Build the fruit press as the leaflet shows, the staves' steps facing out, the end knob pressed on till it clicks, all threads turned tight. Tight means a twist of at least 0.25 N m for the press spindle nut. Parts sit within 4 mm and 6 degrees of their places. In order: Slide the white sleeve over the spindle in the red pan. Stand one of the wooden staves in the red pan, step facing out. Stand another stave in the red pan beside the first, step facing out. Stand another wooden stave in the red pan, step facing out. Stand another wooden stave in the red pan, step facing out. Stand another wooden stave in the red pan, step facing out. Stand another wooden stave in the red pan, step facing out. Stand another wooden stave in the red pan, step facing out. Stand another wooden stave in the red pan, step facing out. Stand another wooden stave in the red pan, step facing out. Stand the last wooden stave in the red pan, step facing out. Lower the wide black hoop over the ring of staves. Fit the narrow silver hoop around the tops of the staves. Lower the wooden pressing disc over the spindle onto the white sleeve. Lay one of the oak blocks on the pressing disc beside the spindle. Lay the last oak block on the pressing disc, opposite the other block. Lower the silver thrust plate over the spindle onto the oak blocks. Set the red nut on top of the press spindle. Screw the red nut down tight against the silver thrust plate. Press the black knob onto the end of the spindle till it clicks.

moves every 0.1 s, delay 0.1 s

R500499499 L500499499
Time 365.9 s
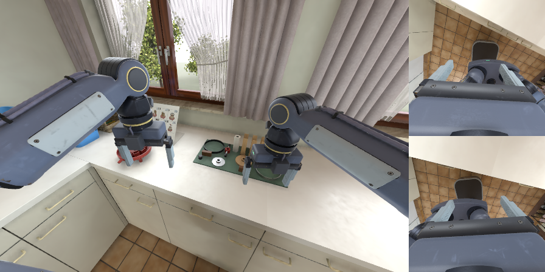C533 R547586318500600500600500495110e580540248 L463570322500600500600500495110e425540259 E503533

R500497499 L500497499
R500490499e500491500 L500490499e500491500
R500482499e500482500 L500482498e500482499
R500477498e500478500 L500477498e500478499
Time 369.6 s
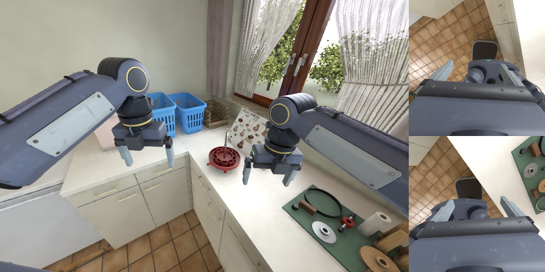C533 R547586317500600500600500495110e580540248 L463570321500600500600500495110e425540259 E503533

B502500506
B503499507
B504499509
B504499510
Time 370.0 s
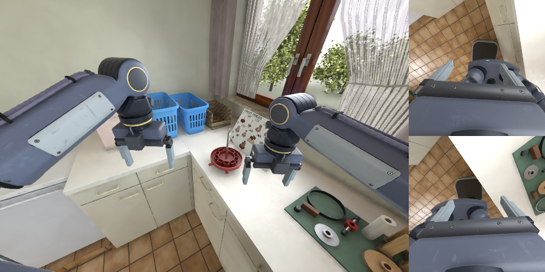C533 R547586318500600500600500495110e580540247 L463570322500600500600500494110e425540259 E503533

B504499512
B505499513
B505499514
B505498515
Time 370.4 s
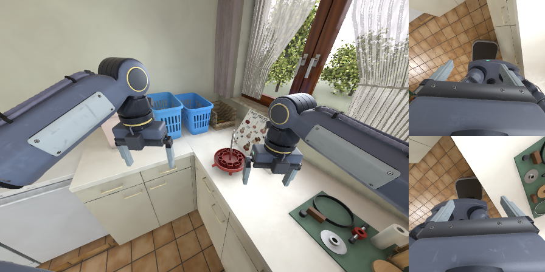C533 R547586318500600500600500495110e580540247 L463570322500600500600500494110e425540259 E503533

B506498516
B507499517
B506499517
B506498518
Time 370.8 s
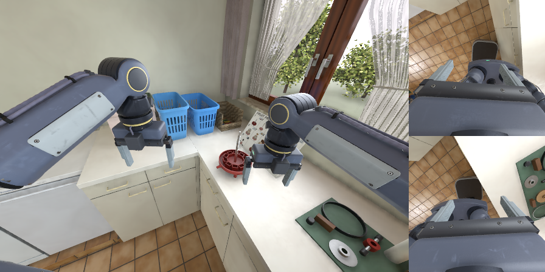C533 R547586318500600500600500495110e580540247 L463570322500600500600500494110e425540259 E503533

B507498518
B507498518
B506499518
B506499518
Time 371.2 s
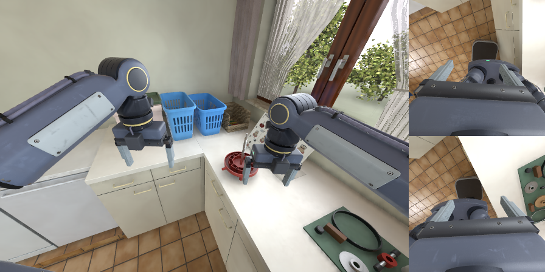C533 R547586318500600500600500495110e580540247 L463570322500600500600500494110e425540259 E503533

B506498517
B506498516
B506499515
B506499514
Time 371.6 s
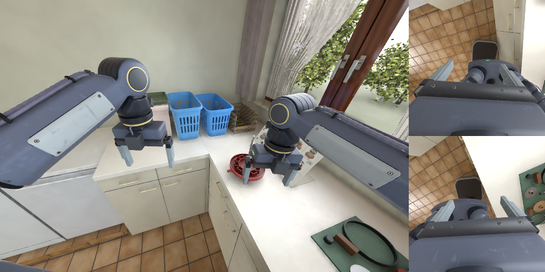C533 R547586318500600500600500495110e579540247 L463570322500600500600500494110e425540259 E503533

B505499513
B504499512
B504499511
B503499509
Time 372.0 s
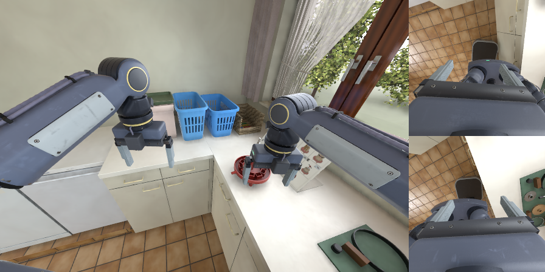C533 R547586318500600500600500495110e580540247 L463570322500600500600500495110e425540259 E503533

B503499507
B502499506
B502499505
hold
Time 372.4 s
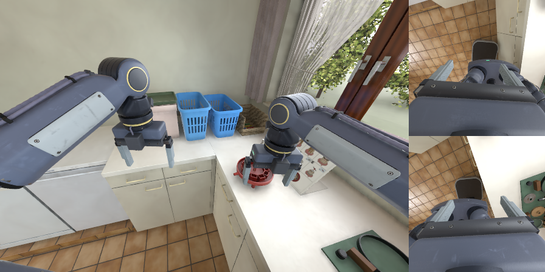C533 R547586318500600500600500495110e580540248 L463570322500600500600500494110e425540259 E503533

hold
B500500501
hold
B500500501
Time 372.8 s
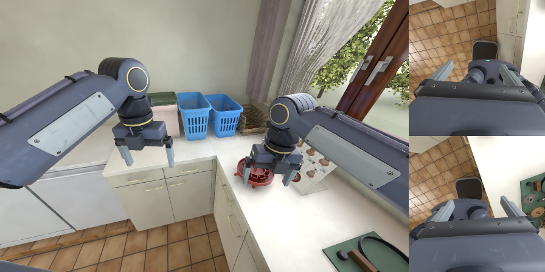C533 R547586318500600500600500495110e580540248 L463570322500600500600500494110e425540259 E503533

B501500502
B501500503
B501500504
B501500504
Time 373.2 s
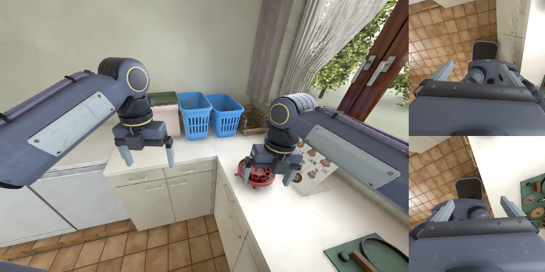C533 R547586318500600500600500495110e580540248 L463570322500600500600500494110e425540259 E503533

B502500504
B502499505
B502499506
B502499506
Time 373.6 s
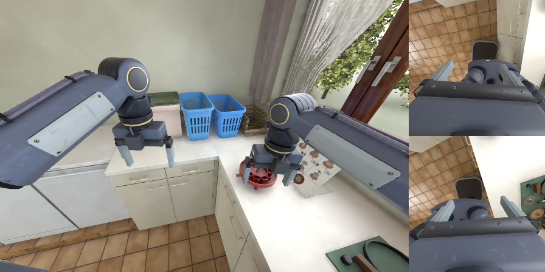C533 R547586318500600500600500495110e580540248 L463570322500600500600500494110e425540259 E503533

B503500506
B503500507
B503499507
B503499508
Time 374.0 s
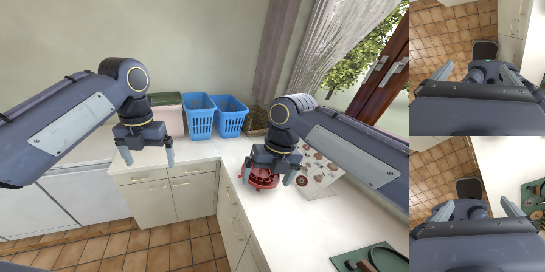C533 R547586318500600500600500495110e580540247 L463570322500600500600500494110e425540259 E503533

B503499508
B503499508
B503499509
B504499510
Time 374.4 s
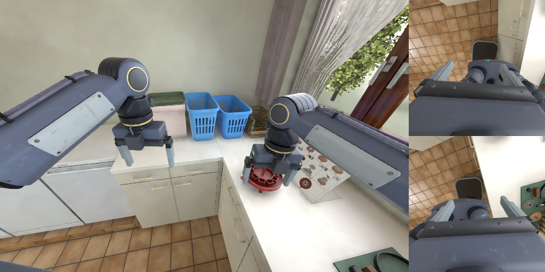C533 R547586318500600500600500495110e580540248 L463570322500600500600500494110e426540259 E503533

B504498510
B505497510
B499500498
B495502485
